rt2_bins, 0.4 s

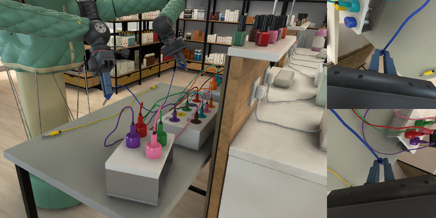R 822 -225 161, 54 -26 -80, 78 -21 59, 12. L 758 288 167, 38 37 -85, -75 -42 -52, 12. Camera 1424 -696 425, -57 72 -39, 77 63 4

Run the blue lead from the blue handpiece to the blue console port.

0 165 217 152 210 99 85 255 175 154 170 56 86 175 254
